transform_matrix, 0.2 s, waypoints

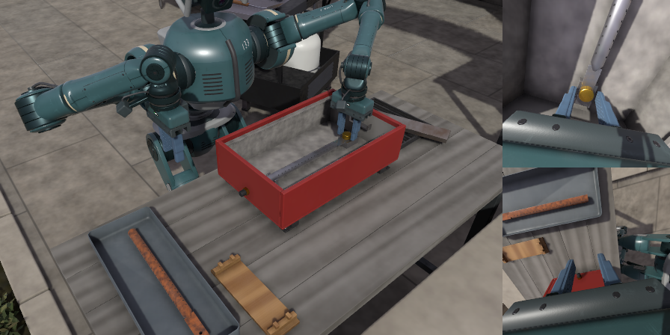R 343 -314 223, 1 1 -100, -100 1 -1, 42. L 409 211 81, 0 0 -100, -99 -11 0, 36. Base. Camera 1074 -653 799, -62 47 -62, 62 79 -2
right matrix: -0.006 -1.000 0.006 0.343 -1.000 0.006 0.005 -0.314 -0.005 -0.006 -1.000 0.223; gripper: 0.042
left matrix: 0.113 -0.994 -0.003 0.409 -0.994 -0.113 -0.002 0.211 0.002 0.003 -1.000 0.081; gripper: 0.036
base: 0.000 0.000 0.000

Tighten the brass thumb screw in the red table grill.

right matrix: -0.006 -1.000 0.005 0.343 -1.000 0.006 0.006 -0.314 -0.006 -0.005 -1.000 0.223
left matrix: 0.108 -0.994 -0.004 0.409 -0.994 -0.108 -0.002 0.211 0.002 0.004 -1.000 0.080
